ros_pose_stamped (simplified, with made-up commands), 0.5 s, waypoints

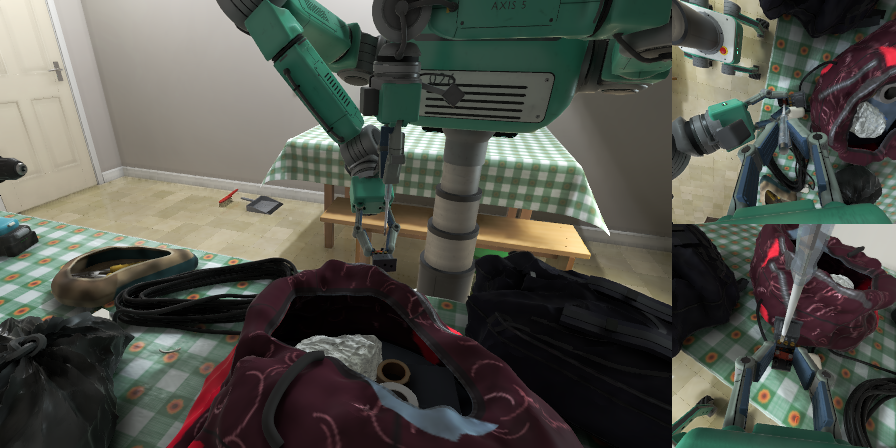R 474 -116 116, 74 34 -58, 42 -91 -1, 24. L 475 -107 246, 0 0 -100, 89 45 0, 11. Base. Camera 1013 -6 421, -85 -30 -43, -33 94 1
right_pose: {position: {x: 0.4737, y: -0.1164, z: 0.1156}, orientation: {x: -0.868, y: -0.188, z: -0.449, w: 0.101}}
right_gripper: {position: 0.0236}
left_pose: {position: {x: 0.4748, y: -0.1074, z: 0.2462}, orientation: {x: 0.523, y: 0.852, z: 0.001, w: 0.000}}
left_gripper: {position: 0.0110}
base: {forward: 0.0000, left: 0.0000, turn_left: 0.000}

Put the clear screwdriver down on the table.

right_pose: {position: {x: 0.4471, y: -0.1356, z: 0.0754}, orientation: {x: -0.867, y: -0.188, z: -0.449, w: 0.101}}
right_gripper: {position: 0.0000}
left_pose: {position: {x: 0.4806, y: -0.0936, z: 0.2262}, orientation: {x: 0.518, y: 0.854, z: -0.029, w: 0.052}}
left_gripper: {position: 0.0000}
base: {forward: 0.0000, left: -0.0001, turn_left: 0.000}
